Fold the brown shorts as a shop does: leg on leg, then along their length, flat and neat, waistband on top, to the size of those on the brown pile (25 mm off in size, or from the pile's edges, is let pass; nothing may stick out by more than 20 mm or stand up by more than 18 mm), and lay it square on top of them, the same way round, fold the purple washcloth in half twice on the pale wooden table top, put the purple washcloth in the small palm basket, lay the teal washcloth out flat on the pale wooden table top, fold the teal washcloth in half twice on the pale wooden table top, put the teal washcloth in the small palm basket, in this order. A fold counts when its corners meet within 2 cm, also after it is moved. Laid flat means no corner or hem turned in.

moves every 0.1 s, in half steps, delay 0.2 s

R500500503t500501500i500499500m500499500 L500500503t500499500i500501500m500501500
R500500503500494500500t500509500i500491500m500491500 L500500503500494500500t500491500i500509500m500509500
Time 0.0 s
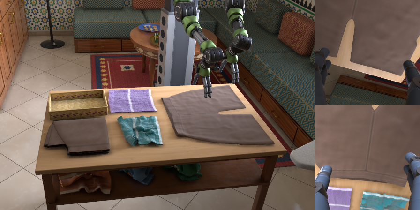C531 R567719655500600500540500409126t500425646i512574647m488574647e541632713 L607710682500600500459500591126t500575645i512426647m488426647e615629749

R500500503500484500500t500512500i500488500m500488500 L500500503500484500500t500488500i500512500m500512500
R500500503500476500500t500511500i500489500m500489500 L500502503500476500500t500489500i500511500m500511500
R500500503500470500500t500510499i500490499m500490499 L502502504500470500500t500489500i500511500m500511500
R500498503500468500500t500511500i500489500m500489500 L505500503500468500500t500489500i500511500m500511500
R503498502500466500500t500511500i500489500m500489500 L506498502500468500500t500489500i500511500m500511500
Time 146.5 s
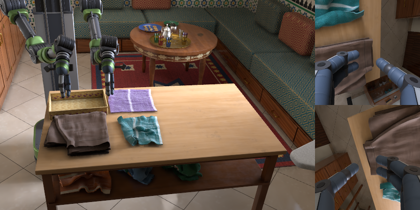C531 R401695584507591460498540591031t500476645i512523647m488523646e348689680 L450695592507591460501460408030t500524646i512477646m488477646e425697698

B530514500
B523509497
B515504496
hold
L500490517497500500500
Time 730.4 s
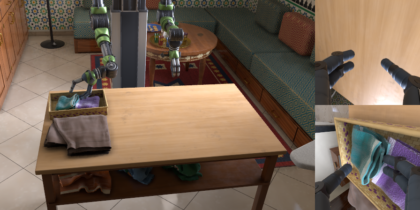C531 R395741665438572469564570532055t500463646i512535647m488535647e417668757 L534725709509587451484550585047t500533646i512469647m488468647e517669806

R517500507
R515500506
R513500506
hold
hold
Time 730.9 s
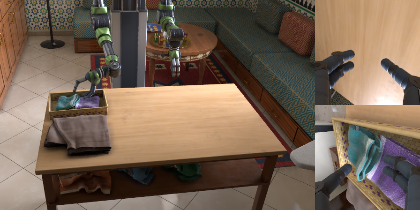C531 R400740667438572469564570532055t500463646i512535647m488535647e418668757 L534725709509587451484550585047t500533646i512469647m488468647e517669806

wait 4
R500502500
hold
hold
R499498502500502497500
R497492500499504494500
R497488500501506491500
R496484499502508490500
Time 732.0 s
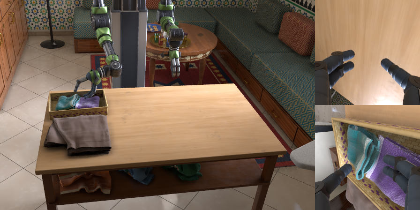C531 R401740667438572469565569532055t500463646i512535647m488535647e418668758 L534725709509587451484550585047t500533646i512469647m488468647e517669806

R493482500505510486500
R490482500503510485500
R486484500504510483500
R481486499504512483500
R477488498504512483500
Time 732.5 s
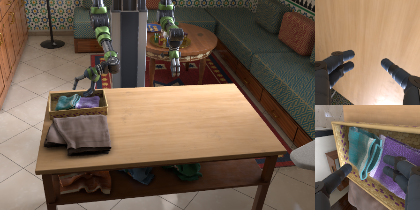C531 R400736667443578474573562529055t500463646i512535647m488535647e416668759 L534725709509587451484550585047t500533646i512469647m488468647e517669806

R473488496504512483500
R471492497504512483500
R469494495504512483500
R472498495505510486500
R472500495504508488500
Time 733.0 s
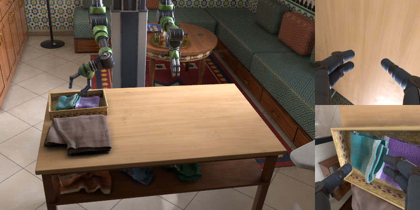C531 R395734667452586482583551524055t500463646i512535647m488535647e415668760 L534725709509587451484550585047t500533646i512469647m488468647e517669806

R475500497502508490500
R478502499503506492500
R487502501502504494500
R493502500
hold
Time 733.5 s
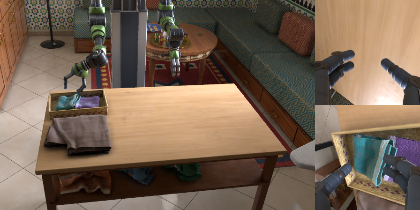C531 R389733666460591488589542520055t500463646i512535647m488535647e413668758 L534725709509587451484550585047t500533646i512469647m488468647e517669806

hold
hold
R497502500
R493504500501500498500
R487506501501500496500
R484508501502500494500
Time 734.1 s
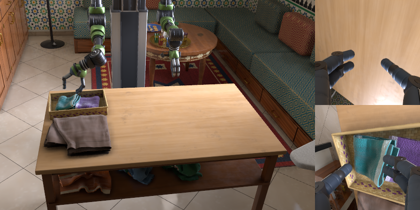C531 R388733665461591488589541519055t500463646i512535647m488535647e413668758 L534725709509587451484550585047t500533646i512469647m488468647e517669806

R482510502503500492500
R482512502503500492500
R481514499504500491500
R483518500504500491500
R484520499502500490500
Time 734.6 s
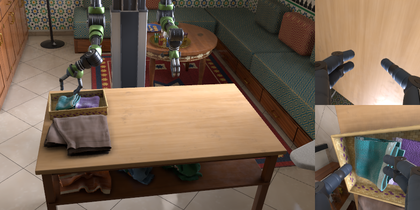C531 R385735665465593490591536520055t500463646i512535647m488535647e412668757 L534725709509587451484550585047t500533646i512469647m488468647e517669806

R486522500501500491500
R488522499501500491500
R492524501503500492500
R494524501503500492500
R496522502503500492500
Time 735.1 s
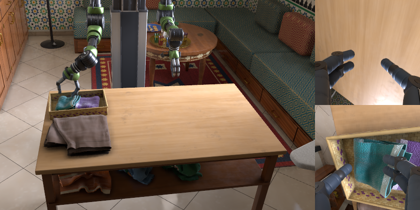C531 R381740665473596493594528521055t500463646i512535647m488535647e411668756 L534725709509587451484550585047t500533646i512469647m488468647e517669806

R497518500502500494500
R499514502501500496500
hold
hold
hold
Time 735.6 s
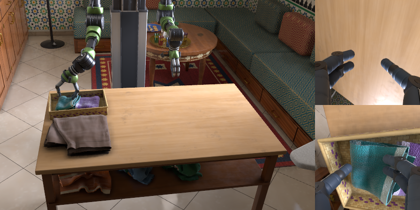C531 R381744665478597495595523521055t500463646i512535647m488535647e411667754 L534725709509587451484550585047t500533646i512469647m488468647e517669806

R502502501
R503502500
R507502497
R510500497
R510500497
R508500499
R508502499
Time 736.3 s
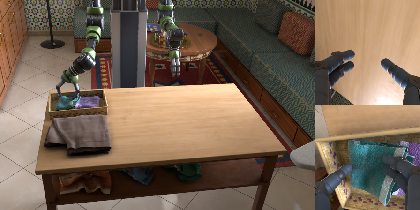C531 R382744665478597495595523521055t500463646i512535647m488535647e411667753 L534725709509587451484550585047t500533646i512469647m488468647e517669806

R508502499
R507502500
R504500501
hold
R502502501
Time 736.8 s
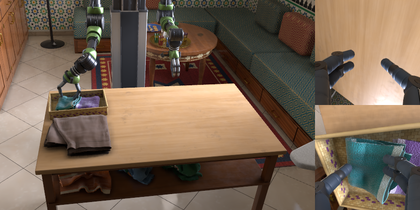C531 R383744664478597494595523521055t500463646i512535647m488535647e411667752 L534725709509587451484550585047t500533646i512469647m488468647e517669806

R502502501
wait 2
R499502502501500491500
R497504500504500483500
R494504501506500477500
R496504499506500475500
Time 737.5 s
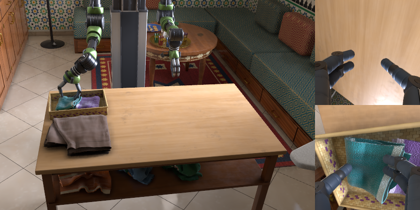C531 R384744664479598495595522521055t500463646i512535647m488535647e411667752 L534725709509587451484550585047t500533646i512469647m488468647e517669806

R496506499504500473500
R496508499504500473500
R496508499506500475500
R497508500506500477500
R497506500503500482500
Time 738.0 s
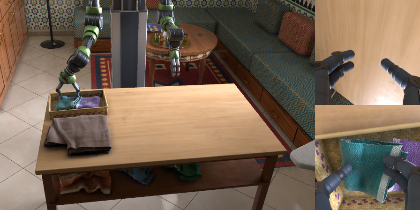C531 R383745664498600499598502522055t500463646i512535647m488535647e409666751 L534725709509587451484550585047t500533646i512469647m488468647e517669806

R499506502502500487500
hold
hold
hold
hold
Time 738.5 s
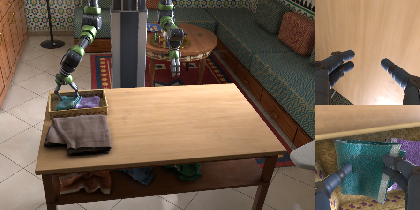C531 R383747664511599502597488522055t500463646i512535647m488535647e407666748 L534725709509587451484550585047t500533646i512469647m488468647e517669806

hold
R502500501
hold
R504502501
R507502500
R507502500
R507500500
hold
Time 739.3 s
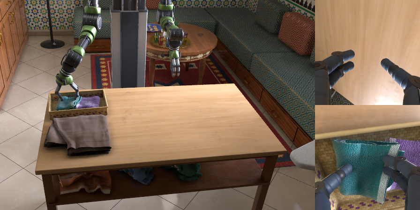C531 R384747663512599502597488522055t500463646i512535647m488535647e407666748 L534725709509587451484550585047t500533646i512469647m488468647e517669806

R504500501
hold
hold
R500502500
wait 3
R500498503
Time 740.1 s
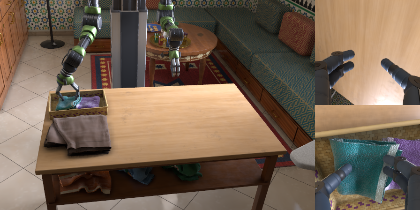C531 R385746663512599502597488522055t500463646i512535647m488535647e407666748 L534725709509587451484550585047t500533646i512469647m488468647e517669806

R500494503
R500490503
R500488500
R500482500
R502480501
R500476503
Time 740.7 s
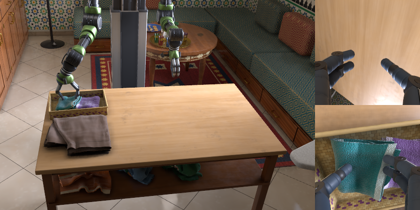C531 R385745663511599502597488522055t500463646i512535647m488535647e407666749 L534725709509587451484550585047t500533646i512469647m488468647e517669806

R500476503
R500484503
hold
hold
hold
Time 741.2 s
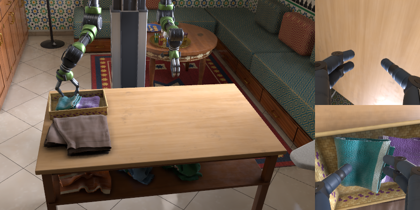C531 R385740663511599502597488522055t500463646i512535647m488535647e407666750 L534725709509587451484550585047t500533646i512469647m488468647e517669806

R503500502499500504500
R508498503498500510500
R511498505496498517500
R514498508492498521500
R516498509492498526500
R520496509490500528500
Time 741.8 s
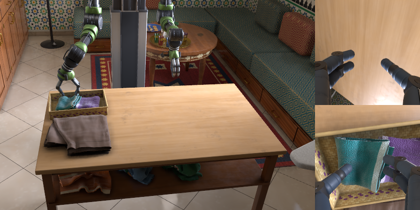C531 R386739663508600501597492522055t500463646i512535647m488535647e408667751 L534725709509587451484550585047t500533646i512469647m488468647e517669806

R522496511491500530500
R522498511490498532500
R522498511490498535500
R522498511490498535500
R520498509489498534500
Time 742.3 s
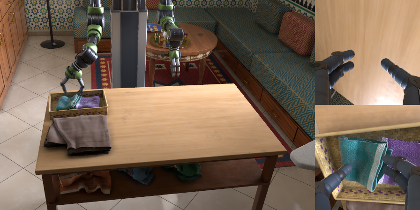C531 R390738665484599494596517523055t500463646i512535647m488535647e412668757 L534725709509587451484550585047t500533646i512469647m488468647e517669806

R520498509488498531500
R518498510490498528500
R516498509493500524500
R513500506495500521500
R511500505496500517500
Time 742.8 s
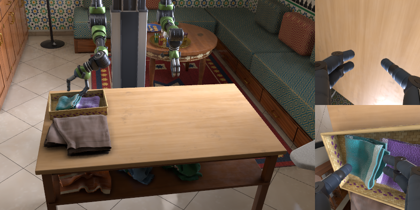C531 R394737667460590486588542521055t500463646i512535647m488535647e414668759 L534725709509587451484550585047t500533646i512469647m488468647e517669806

R507500505498500510500
hold
hold
hold
R493500500t500492500i500508500m500509500
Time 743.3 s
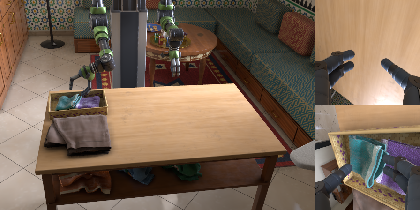C531 R396737668450585483582553520055t500463646i512535647m488535647e415668758 L534725709509587451484550585047t500533646i512469647m488468647e517669806

R487496498t500483500i500517500m500517500
R481494496500502497500t500476500i500524500m500524500
R478492497501502496500t500476500i500524500m500524500
R473492496502504494500t500483499i500518499m500518499
R473490496502504494500
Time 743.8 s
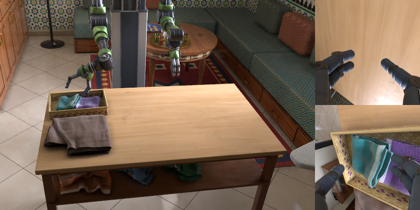C531 R393735667450585483583552520092t500445646i512554647m488553647e415668758 L534725709509587451484550585047t500533646i512469647m488468647e517669806

R470490494502506494500
R469492495501506491500t500499500i500501500m500501500
R466494493501506491500
R465494495501506491500
R462496495502506490500
